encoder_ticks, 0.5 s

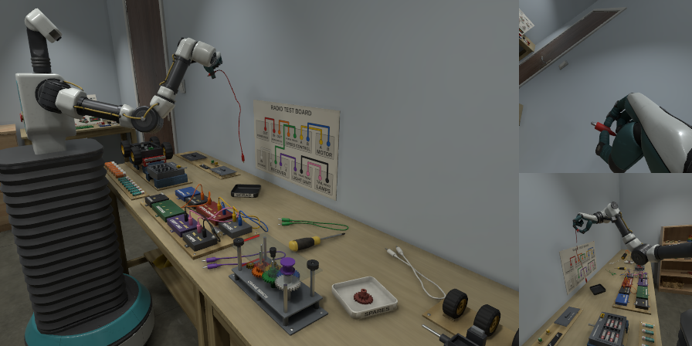R joints 66 36 85 88 -85 -41, 612 -282 483, 53 44 -72, 28 71 64, 0, tips 19 36 106, 19 56 108, 6 45 62, -10 43 56, -22 42 50. Torso joints 341. Base. Camera -110 -1652 533, 54 78 -31, 82 -57 -3
2804,2455,3013,3046,1083,1585,0,19,36,106,19,56,108,6,45,62,-10,43,56,-22,42,50,341,0,0,2048

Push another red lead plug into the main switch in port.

2823,2381,2964,2927,1141,1173,0,18,47,100,21,45,101,6,46,61,-10,44,55,-22,43,50,341,0,0,2048
